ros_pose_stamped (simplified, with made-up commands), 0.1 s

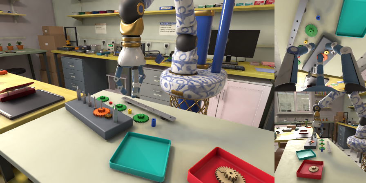R 534 -14 133, 0 0 -100, 99 -14 0, 34, tips 0 -25 147, 22 13 147, -21 12 147. Camera 945 296 327, -77 -53 -36, -57 82 1
pose: {position: {x: 0.5337, y: -0.0137, z: 0.1326}, orientation: {x: -0.755, y: -0.656, z: 0.001, w: 0.001}}
gripper: {position: 0.0339}
thumb: {thumb_x: 0.0000, thumb_y: -0.0253, thumb_z: 0.1470}
index: {index_x: 0.0216, index_y: 0.0127, index_z: 0.1469}
middle: {middle_x: -0.0213, middle_y: 0.0122, middle_z: 0.1470}

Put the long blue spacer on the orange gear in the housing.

pose: {position: {x: 0.5112, y: 0.0273, z: 0.1168}, orientation: {x: -0.757, y: -0.653, z: 0.001, w: 0.001}}
gripper: {position: 0.0337}
index: {index_x: 0.0214, index_y: 0.0127, index_z: 0.1470}
middle: {middle_x: -0.0213, middle_y: 0.0121, middle_z: 0.1470}
